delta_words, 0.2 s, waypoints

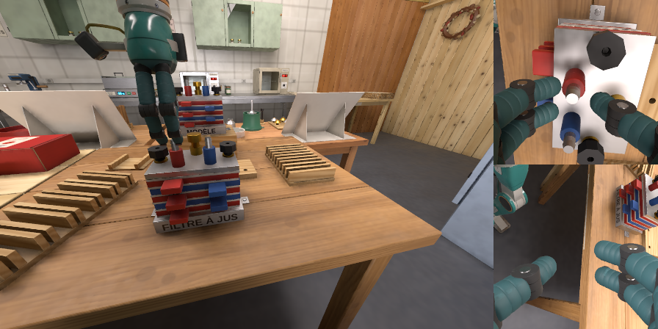R 285 -24 -29, -69 68 25, -28 -57 77, 30, tips 0 -24 145, 12 23 147, -12 23 146. L -124 75 267, 2 100 -4, -22 4 97, 23, tips 0 20 144, 12 -19 146, -12 -21 146. Base. Head 28 27. Camera 257, 0 45 89, 100 0 0

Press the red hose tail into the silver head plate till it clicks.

R right 0 ccw 1 close 1t500500500i500500500m500500500 L left 8 up 48 near 7 tipaway 0 open 56t500528501i500472501m500473500 B499500500 E499499
